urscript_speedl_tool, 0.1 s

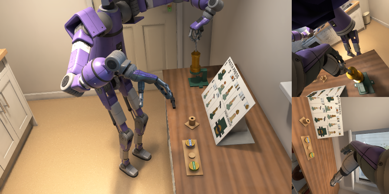R -24 643 805, 25 72 -65, 94 0 35, 96, tips 15 -12 123, 21 106 124, 4 106 125, -13 107 122. L 241 692 1432, 0 100 -1, 97 0 23, 20, tips 22 -28 125, 23 -64 126, 6 -63 125, -10 -43 56. Base. Camera 1014, -6 61 79, 100 9 0

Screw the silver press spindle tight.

speedl(in_tool([0.000, 0.000, 0.000, 0.00, 0.00, 0.00]), a=5) # right
rq_move(0) # right
set_thumb([0.000, 0.000, 0.000]) # right
set_index([0.000, 0.000, 0.000]) # right
set_middle([0.000, 0.000, 0.000]) # right
set_ring([0.000, 0.000, 0.000]) # right
speedl(in_tool([0.000, 0.004, -0.108, 0.00, 0.00, 0.00]), a=5) # left
rq_move(194) # left
set_thumb([0.002, 0.013, 0.001]) # left
set_index([0.001, -0.013, -0.001]) # left
set_middle([0.004, -0.009, 0.002]) # left
set_ring([0.000, 0.000, 0.000]) # left
set_base([0.000, 0.000, 0.00])
